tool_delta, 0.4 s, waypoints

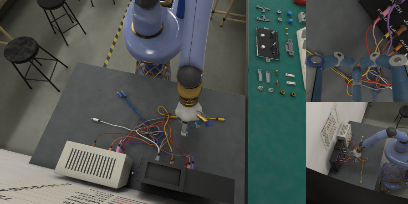R 149 652 169, 14 91 -38, -99 9 -14, 12, tips 0 -14 132, 12 7 132, -12 7 132. Base. Camera 809, 2 92 39, 100 -2 0

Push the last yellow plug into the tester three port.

R462437527512484512503t500499501i502501501m498501501
